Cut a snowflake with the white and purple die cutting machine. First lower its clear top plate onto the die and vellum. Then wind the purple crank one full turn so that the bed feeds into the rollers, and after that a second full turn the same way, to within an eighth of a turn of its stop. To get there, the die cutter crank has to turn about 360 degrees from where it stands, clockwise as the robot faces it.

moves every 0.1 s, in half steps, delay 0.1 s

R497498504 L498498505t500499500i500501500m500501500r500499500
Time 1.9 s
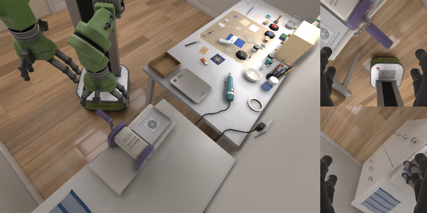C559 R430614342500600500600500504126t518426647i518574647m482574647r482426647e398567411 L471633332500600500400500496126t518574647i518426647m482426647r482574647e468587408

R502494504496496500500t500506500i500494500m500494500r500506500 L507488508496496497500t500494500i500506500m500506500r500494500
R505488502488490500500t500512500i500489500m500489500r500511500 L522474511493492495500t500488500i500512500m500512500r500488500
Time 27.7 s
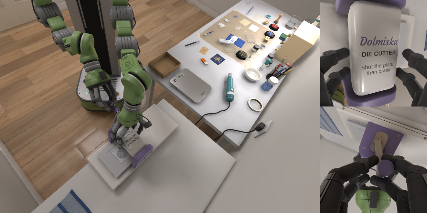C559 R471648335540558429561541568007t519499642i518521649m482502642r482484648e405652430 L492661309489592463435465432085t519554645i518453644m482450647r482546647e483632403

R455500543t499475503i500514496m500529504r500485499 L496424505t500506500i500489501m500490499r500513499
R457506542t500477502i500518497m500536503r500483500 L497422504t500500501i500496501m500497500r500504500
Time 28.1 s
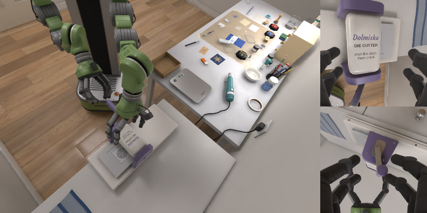C559 R461648344540558429561541568058t519466647i518540645m482539646r482465647e399659436 L491643309489592462435464433107t519562647i518439646m482439647r482561647e483619401

R487502514i500498501m500501500 L499474503t500499500i500501500
Rm500492501
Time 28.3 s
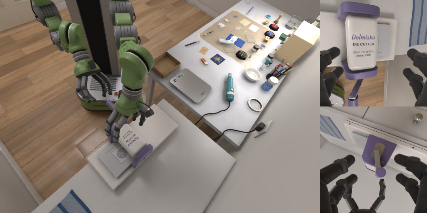C559 R459648345540558429561541568061t519463646i518540646m482546646r482462647e398660437 L491640309489592462435464433105t519561647i518440646m482440647r482561647e483616400

L497498504
R498498501
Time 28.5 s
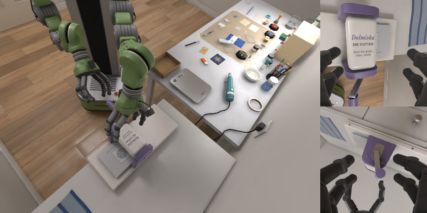C559 R459648346540559430561541568060t518462646i518538646m482541646r482462647e398660437 L491640309489592463435464433105t519561647i518440646m482440647r482561647e483616400

Ri500500501m500498500
hold
hold
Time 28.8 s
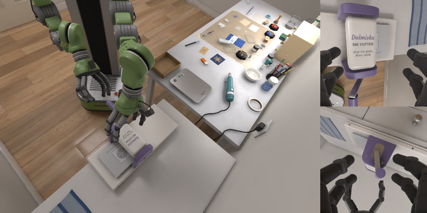C559 R459648345540559430561541568060t518462646i518538647m482538647r482462647e398660437 L491640309489592463435465433105t519561647i518440646m482440647r482561647e483616400

hold
hold
hold
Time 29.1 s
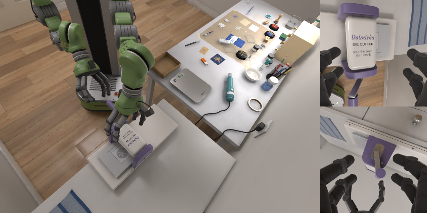C559 R459648345540559430561541568060t518462646i518538647m482538647r482462647e398660437 L491640309489592463435464433105t519561647i518440646m482440647r482561647e483616400

hold
hold
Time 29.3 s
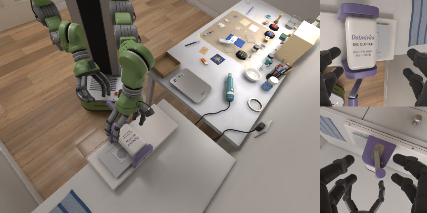C559 R459648345540559430561541568060t518462646i518538647m482538647r482462647e398660437 L491640309489592463435465433105t519561647i518440646m482440647r482561647e483616400

hold
hold
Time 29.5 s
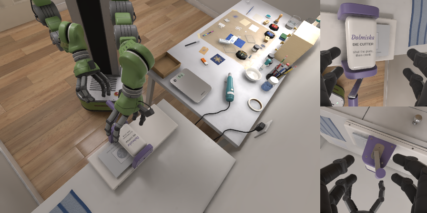C559 R459648345540559430561541568060t518462646i518538647m482538647r482462647e398660437 L491640309489592463435465433105t519561647i518440646m482440647r482561647e483616400

hold
hold
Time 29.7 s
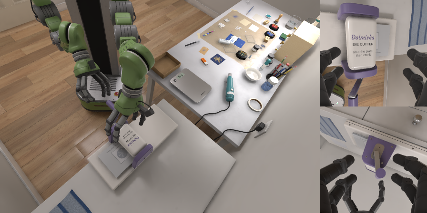C559 R459648345540559430561541568060t518462646i518538647m482538647r482462647e398660437 L491640309489592463435465433105t519561647i518440646m482440647r482561647e483616400

hold
hold
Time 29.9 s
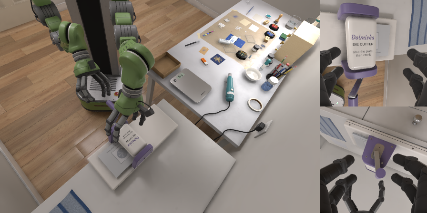C559 R459648345540559430561541568060t518462646i518538647m482538647r482462647e398660437 L491640309489592463435465433105t519561647i518440646m482440647r482561647e483616400

done
